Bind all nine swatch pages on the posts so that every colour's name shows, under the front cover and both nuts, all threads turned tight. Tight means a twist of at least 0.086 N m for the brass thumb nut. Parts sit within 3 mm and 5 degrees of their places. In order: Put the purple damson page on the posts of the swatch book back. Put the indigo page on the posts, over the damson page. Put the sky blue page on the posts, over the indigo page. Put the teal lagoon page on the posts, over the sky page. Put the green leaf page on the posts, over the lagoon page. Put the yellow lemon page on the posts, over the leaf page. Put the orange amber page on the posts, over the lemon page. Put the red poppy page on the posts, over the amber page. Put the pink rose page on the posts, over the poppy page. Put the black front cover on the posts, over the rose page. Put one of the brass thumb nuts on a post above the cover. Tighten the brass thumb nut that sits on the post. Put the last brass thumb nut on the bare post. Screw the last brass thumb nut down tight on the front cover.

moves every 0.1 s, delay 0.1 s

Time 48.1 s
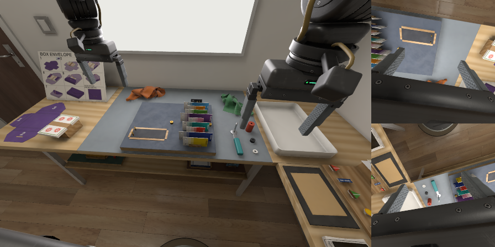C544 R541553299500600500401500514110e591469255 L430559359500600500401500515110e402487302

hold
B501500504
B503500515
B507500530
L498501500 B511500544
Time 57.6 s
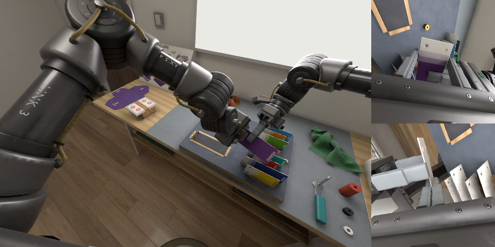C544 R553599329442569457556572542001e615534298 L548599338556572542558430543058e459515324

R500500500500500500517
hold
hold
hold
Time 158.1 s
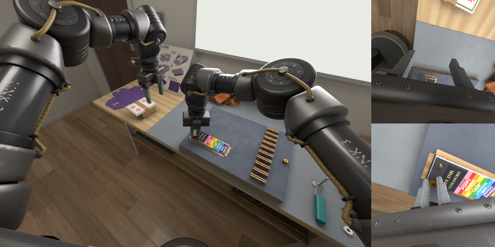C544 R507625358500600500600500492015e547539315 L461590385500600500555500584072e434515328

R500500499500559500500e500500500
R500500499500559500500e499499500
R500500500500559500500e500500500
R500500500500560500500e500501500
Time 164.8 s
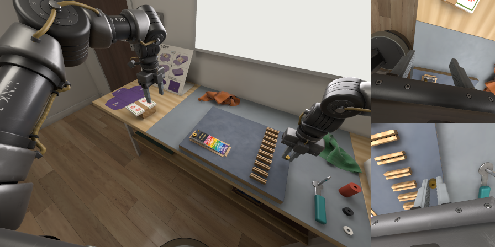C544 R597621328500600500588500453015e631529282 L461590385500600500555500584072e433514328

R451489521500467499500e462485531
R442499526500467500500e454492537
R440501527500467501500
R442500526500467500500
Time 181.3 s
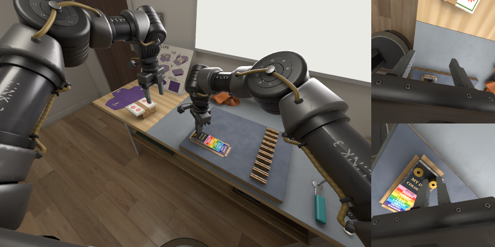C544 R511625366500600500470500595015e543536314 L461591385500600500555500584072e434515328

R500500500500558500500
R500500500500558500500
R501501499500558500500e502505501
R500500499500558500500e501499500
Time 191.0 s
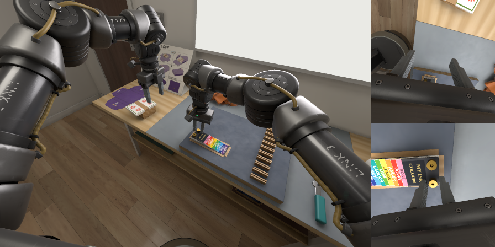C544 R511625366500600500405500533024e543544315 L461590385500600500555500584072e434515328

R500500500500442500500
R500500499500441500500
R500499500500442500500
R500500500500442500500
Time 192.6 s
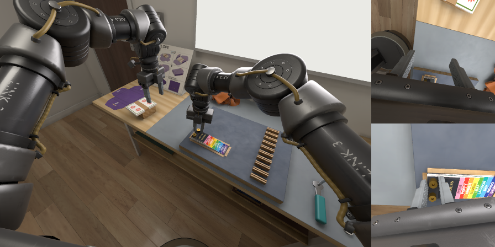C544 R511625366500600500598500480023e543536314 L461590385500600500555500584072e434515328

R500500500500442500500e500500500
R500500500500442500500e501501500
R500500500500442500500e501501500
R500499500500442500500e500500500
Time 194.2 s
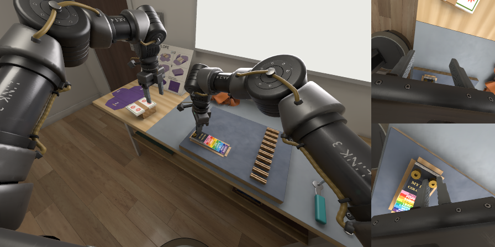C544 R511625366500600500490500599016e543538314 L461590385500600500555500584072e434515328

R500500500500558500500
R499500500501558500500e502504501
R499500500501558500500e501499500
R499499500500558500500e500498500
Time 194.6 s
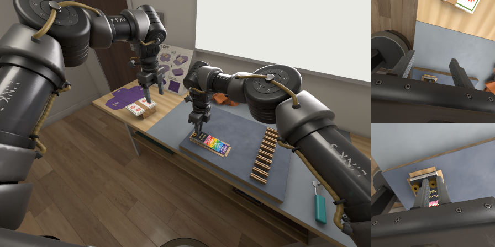C544 R511625366501600500567499575016e543542315 L461590385500600500555500584072e434515328

R499499500500558500500e499500500
R500499500500559500500e501498500
R500499500500559501500e501500500
R500499500501558500500e501499500
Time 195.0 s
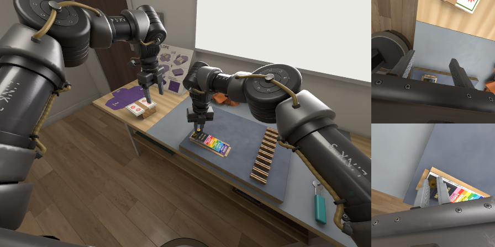C544 R511625366501600500600499502016e543541314 L461590385500600500555500584072e434515328

R500500500500558500500e500500500
R500500499500559500500e501498500
R499500500500559500500
R499500500500559500500e499500500
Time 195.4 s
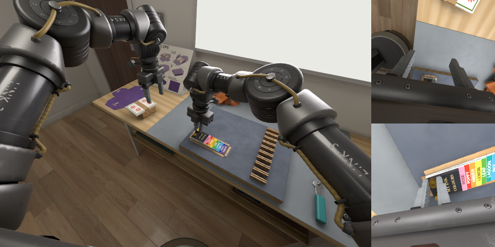C544 R511625366500600500569500428015e543541315 L461590385500600500555500584072e434515328

R499500500500559500500e500499500
R500499500501560500500e502498500
R500500500500559500500e503501501
R501500500500559501500e501499500
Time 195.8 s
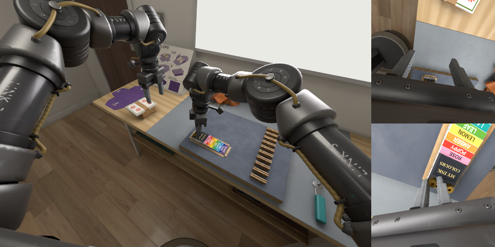C544 R511625366501600501494501400016e543541315 L461590385500600500555500584072e434515328

R501500499500558501500
R500500499500559500500e500500500
R500500499500559500500e497499499
R499500500500559500500
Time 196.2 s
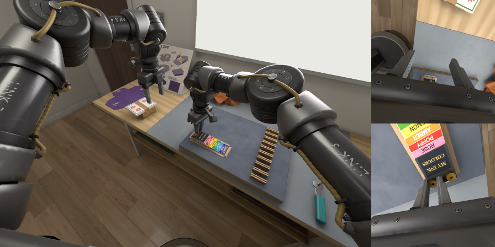C544 R511625366500600501422500437016e544542315 L461590385500600500555500584072e434515328

R500499500500559501500e499504500
R500500499500559501500
R500500499500555500500
R499500499500536500500
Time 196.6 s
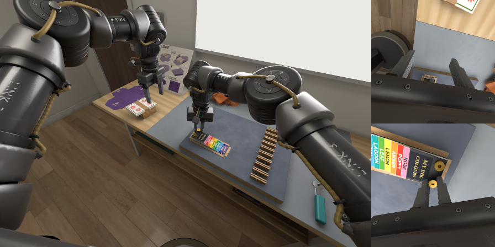C544 R511625366500600500401500515016e543543315 L461590385500600500555500584072e434515328

R500500500500515500500
hold
hold
R500500500500500500510
hold
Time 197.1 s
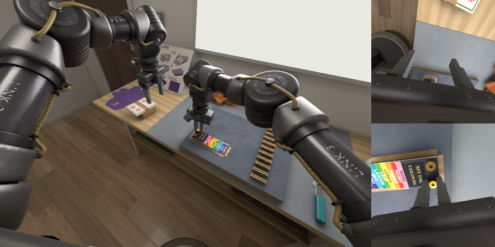C544 R511625366501600500411500545015e543545315 L461590385500600500555500584072e434515328

hold
hold
R500498500500499500500e502494500
R500491500500491500500
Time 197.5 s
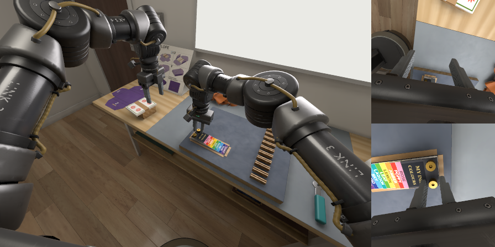C544 R511625366501600500411500545025e543545315 L461590385500600500555500584072e434515328

R500482500500482500504
R499467500500474500500
R500455500500470500515e499462493
R500447499500467500500e497454489
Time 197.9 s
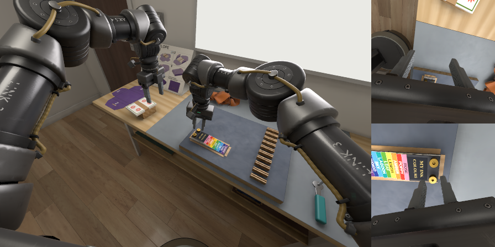C544 R511618366500600500403500525029e543538314 L461590385500600500555500584072e434515328

R500448499500468500507e494457487
R500460499500471500500e493470489
R500474500500476500500e494480492
R500488500499486500500e496490495
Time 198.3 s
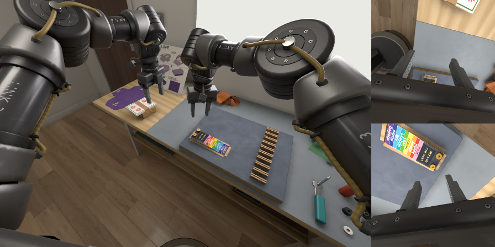C544 R511598366500600501402500480050e541522310 L461590385500600500555500584072e434515328

hold
R500500500500499500500
hold
hold
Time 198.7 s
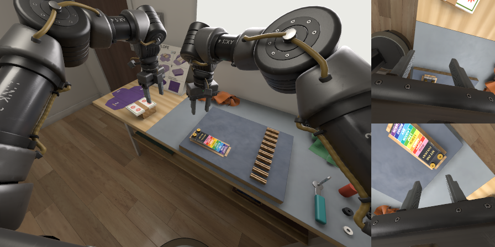C544 R511595366500600500405500468050e540519308 L461590385500600500555500584072e434515328

hold
hold
hold
hold
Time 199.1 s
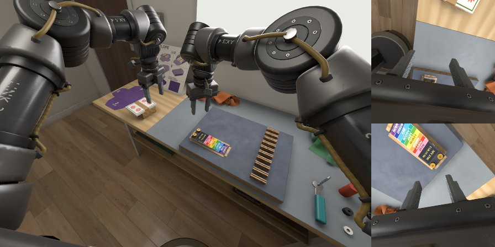C544 R511595366500600500405500467050e540519308 L461590385500600500555500584072e434515328

hold
hold
hold
hold
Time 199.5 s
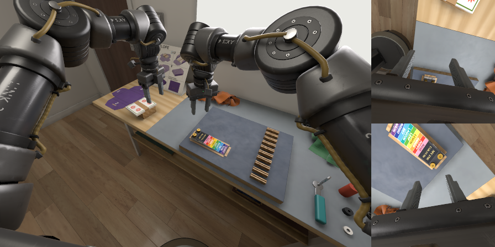C544 R511595366500600500405500468050e540519308 L461590385500600500555500584072e434515328

done
